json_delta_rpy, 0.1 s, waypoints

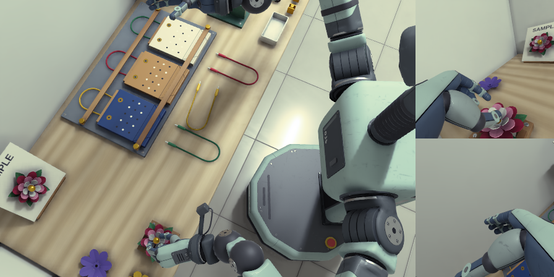R 549 -213 361, 79 60 9, 60 -73 -32, 81, tips 13 -10 103, 18 89 104, 3 90 105, -11 90 102. L 563 241 61, 55 -35 -76, -76 -59 -28, 11, tips 13 -22 104, 13 -56 105, 6 -36 61, -8 -34 55. Base. Camera 434 296 945, 1 -35 -94, -100 -3 0

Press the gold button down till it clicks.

{"right": {"position": {"x": -0.4, "y": 0.2, "z": 0.2}, "rotation": {"roll": 0.0, "pitch": -0.1, "yaw": 0.0}}, "left": {"position": {"x": 0.1, "y": 0.3, "z": 0.6}, "rotation": {"roll": 2.4, "pitch": -0.6, "yaw": 0.1}, "thumb": {"thumb_x": -0.1, "thumb_y": -0.3, "thumb_z": -0.1}, "index": {"index_x": -0.2, "index_y": -0.3, "index_z": 0.7}, "middle": {"middle_x": 0.0, "middle_y": 0.1, "middle_z": 1.0}, "ring": {"ring_x": 0.0, "ring_y": 0.0, "ring_z": 0.2}}}
